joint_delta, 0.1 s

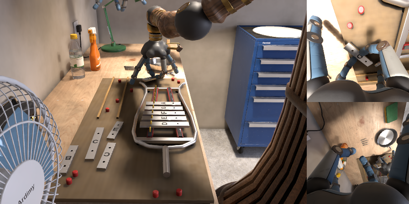R joints 64 81 -81 78 79 -96 -110, 729 -570 310, 0 0 -100, -54 84 0, 23, tips 0 -21 179, 146 0 158, 0 21 179, -139 0 164. L joints -13 53 -77 69 51 -87 24, 541 -283 32, 0 0 -100, -58 81 0, 18, tips 0 18 163, 128 0 171, -1 -20 163, -127 0 171. Torso joints 525. Base. Camera 534 932 499, 1 -90 -44, -100 -1 0

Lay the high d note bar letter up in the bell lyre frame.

R500500500501500500501500t500500500i500500500m500500500r497500497 L536509482558513474490485t500484486i493500504m502526479r509500505 B500500500
